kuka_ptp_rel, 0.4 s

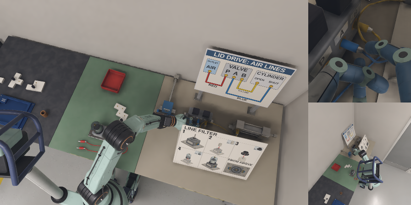R joints 26 27 108 69 -39 78, 476 -419 52, 30 -84 -45, -93 -15 -35, 26, tips 0 28 102, 15 9 147, -15 9 146. Torso joints 154. Base. Camera 1 -309 1408, 37 11 -92, 28 -96 0

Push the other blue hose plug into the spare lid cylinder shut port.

PTP_REL {A1 -1.57, A2 -9.35, A3 6.76, A4 8.52, A5 8.34, A6 -6.88}
GRIP(25.8)
